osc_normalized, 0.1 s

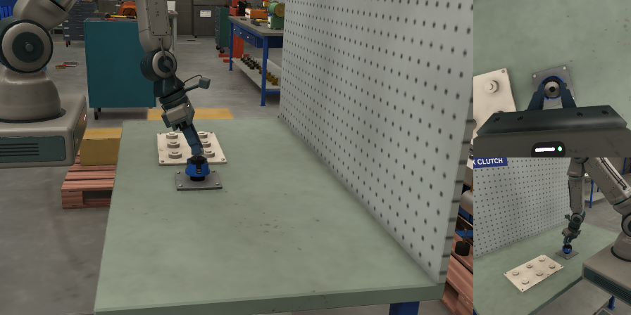R 454 -3 94, 41 -7 -91, -19 -98 -1, 30. Base. Camera 316 -1242 498, 18 93 -33, 98 -18 2

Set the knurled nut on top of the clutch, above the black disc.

[-0.002, 0.002, -0.008, 0.000, 0.000, 0.000, 1.00, 0.000, 0.000, 0.000]
